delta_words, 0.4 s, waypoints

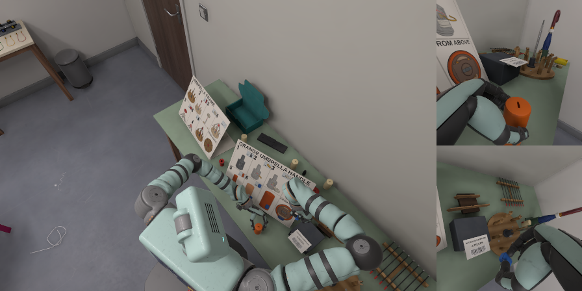R 265 1090 329, -29 96 -6, 85 23 -47, 4, tips 15 27 90, 15 49 92, 5 37 53. L 132 1334 361, 2 57 -82, -100 0 -2, 32, tips 13 -13 104, 17 -57 105, 3 -58 105. Base. Camera 1382, -4 84 54, 100 5 0

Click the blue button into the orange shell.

R right 0 close 3t500505498i501495498m500500500 L up 9 tipaway 0 close 15t501483497i500510497m500506498 B500500500
